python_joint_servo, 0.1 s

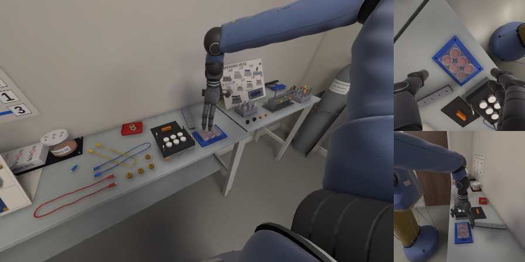R joints 131 49 -132 116 -71 20 10, 676 -351 135, -1 1 -100, -77 64 1, 138, tips 0 -81 177, 15 80 178, -15 80 178. Torso joints 618. Base. Camera 132 -40 591, 69 -29 -66, -39 -92 0
arm.servo_j([2.292, 0.857, -2.305, 2.024, -1.241, 0.346, 0.171])
arm.gripper.move(0.138)
arm.move_thumb(0.000, -0.081, 0.177)
arm.move_index(0.015, 0.080, 0.178)
arm.move_middle(-0.015, 0.080, 0.178)
torso.move(0.618)
base.move(0.000, 0.000, 0.000)

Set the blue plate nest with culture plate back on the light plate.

arm.servo_j([2.265, 0.859, -2.329, 2.027, -1.216, 0.302, -0.136])
arm.move_index(0.015, 0.079, 0.178)
